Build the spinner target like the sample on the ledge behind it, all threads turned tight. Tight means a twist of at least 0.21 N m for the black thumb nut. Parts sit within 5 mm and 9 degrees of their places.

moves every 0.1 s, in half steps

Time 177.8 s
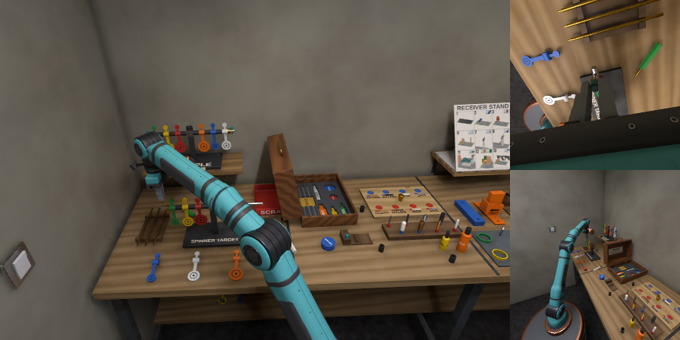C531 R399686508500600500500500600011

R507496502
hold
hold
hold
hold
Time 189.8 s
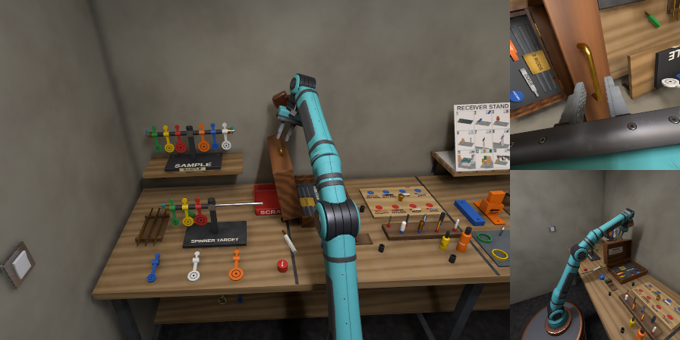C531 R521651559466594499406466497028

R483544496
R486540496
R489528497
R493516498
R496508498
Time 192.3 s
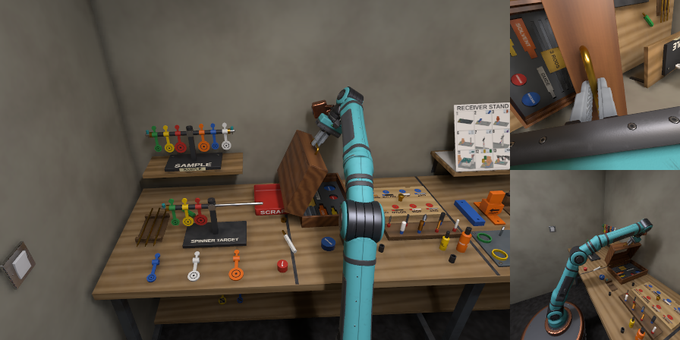C531 R558661560443582498418443497010

R591544502499500517500
R586550503499500517500
R583556503499500517500
R579560504499500517500
R575566503499500517500
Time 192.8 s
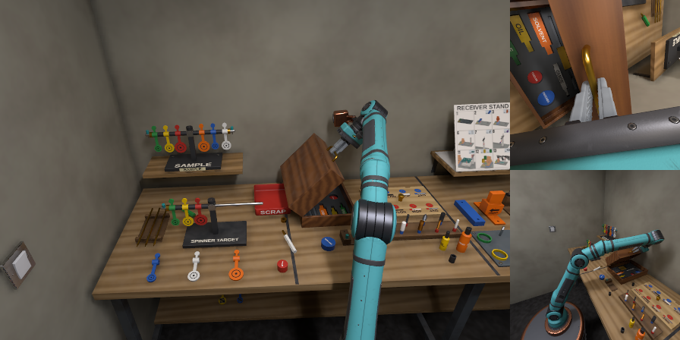C531 R577672561433574497426433497010

R569572502501500516500
R565576504501500516500
R559580503499500517500
R554582503499500517500
R548584503499500517500
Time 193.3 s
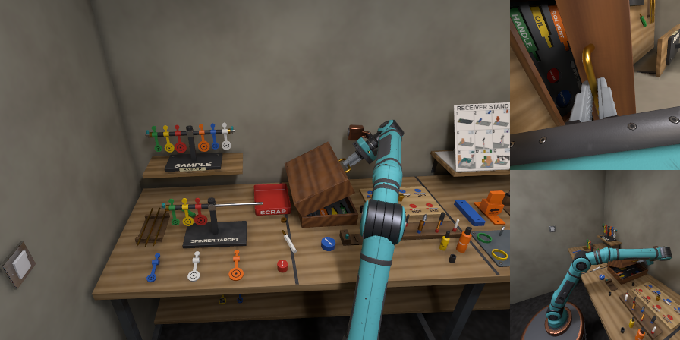C531 R592689561423564497436423497010

R540582502499500514500
R533580500499500514500
R525574501499500514500
R520564501499502511500
R514552501500502508500
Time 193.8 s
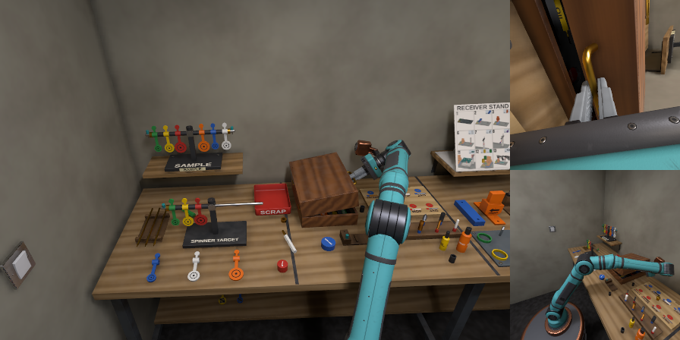C531 R600707562416555496445416498010

R508544500500502506500
R507538499500500506500
R506530500500500506500
R503524500500500506500
R503516500
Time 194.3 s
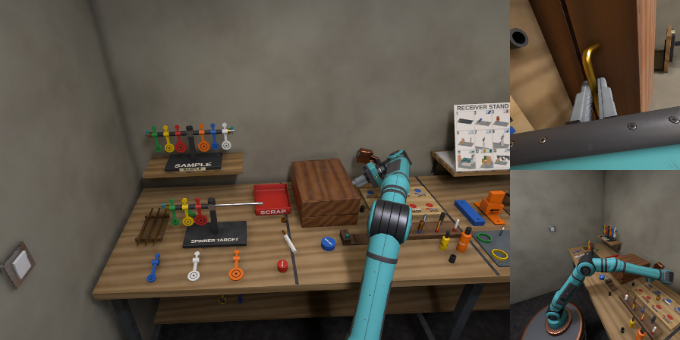C531 R601716562414550496450414498010

R503510500
hold
hold
hold
hold
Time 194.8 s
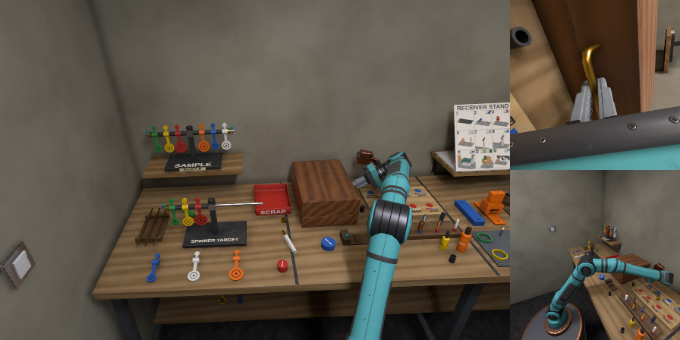C531 R601717562413550496450413498010

hold
hold
R500502500500500500518
hold
hold
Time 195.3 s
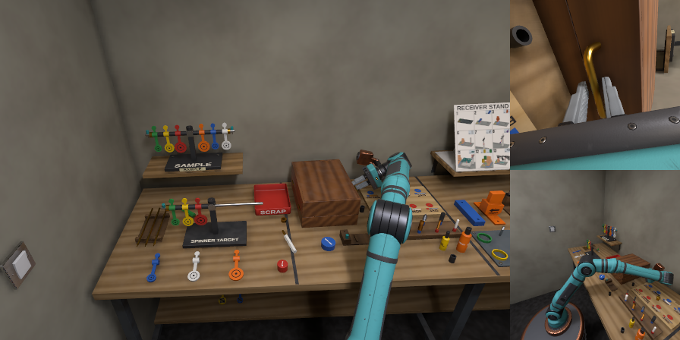C531 R601718562413549496451413498021

hold
R500492494
R504492496
R511490498
R521486497
